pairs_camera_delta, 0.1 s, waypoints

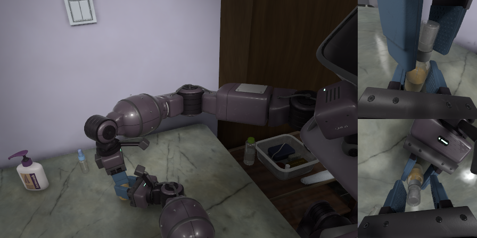R -179 171 828, 19 83 53, 29 47 -84, 46. L -177 213 859, -91 -9 39, 39 -49 78, 35. Camera 664, -5 -86 -51

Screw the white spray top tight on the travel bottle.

R: position x=+0 y=+0 z=+0 rotation rx=-6.7 ry=-42.9 rz=-19.4 | L: position x=+0 y=+0 z=+0 rotation rx=-0.1 ry=+0.1 rz=-0.1 grip=-4
